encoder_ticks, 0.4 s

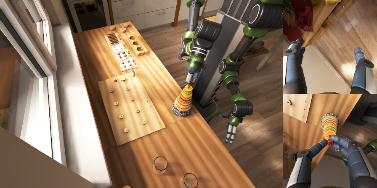R joints -49 45 98 -15 -104 -160, 488 224 1084, -2 7 -100, -92 -38 -1, 9, tips 0 -14 145, 12 10 146, -12 13 146. L joints 48 -14 115 -10 -112 -15, 289 478 717, 31 34 -89, -76 -47 -45, 126, tips 0 75 145, 12 -74 147, -12 -74 147. Torso joints 555. Base. Camera 956 523 1640, -33 -52 -79, -84 54 0
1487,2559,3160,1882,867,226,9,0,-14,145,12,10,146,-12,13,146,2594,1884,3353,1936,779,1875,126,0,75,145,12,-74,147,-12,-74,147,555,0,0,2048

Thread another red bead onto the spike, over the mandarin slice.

1488,2525,3162,1884,899,234,0,0,-10,143,12,7,145,-12,10,145,2594,1884,3353,1936,779,1875,126,0,75,145,12,-74,147,-12,-74,147,555,0,0,2048
